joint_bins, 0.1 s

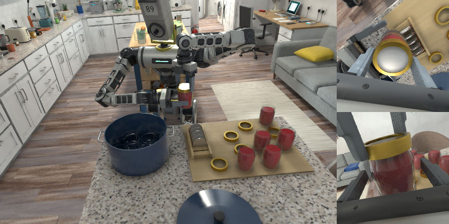R joints 56 18 -69 103 -58 29 -59, 349 176 1131, -17 99 1, 99 17 0, 104. L joints 134 47 -106 115 -57 93 34, 349 173 1188, 0 0 -100, 52 86 0, 71. Torso joints 468. Base. Camera 1315 364 1664, -82 -24 -53, -24 97 -7

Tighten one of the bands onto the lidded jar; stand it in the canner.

128 128 128 128 128 128 128 148 128 128 128 128 128 128 128 142 128 128 128 128
